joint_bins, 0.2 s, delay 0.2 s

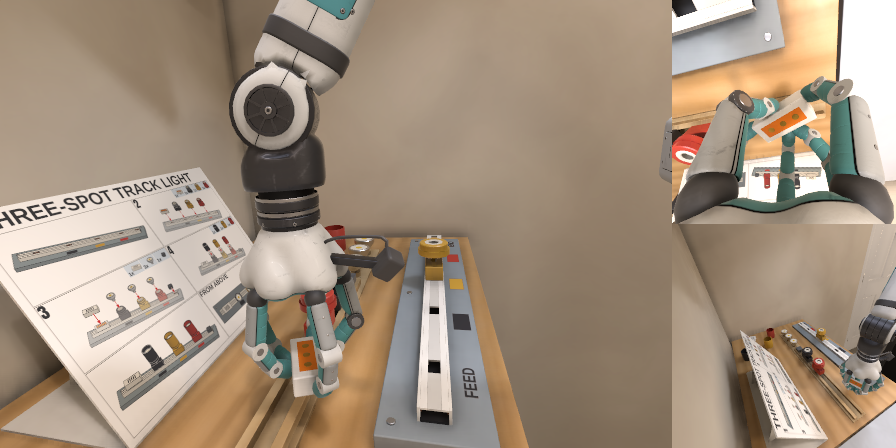R joints -25 38 109 0 32 -11, 514 214 85, 1 0 -100, 81 59 1, 26, tips 0 -23 146, 41 -12 145, 6 19 143, -6 19 143, -40 -12 145. Torso joints 760. Base. Camera 314 497 318, 45 -86 -25, -89 -45 -8

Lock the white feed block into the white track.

131 122 139 129 124 96 36 128 129 127 128 128 127 129 128 128 127 128 128 128 129 127 128 128 128 128
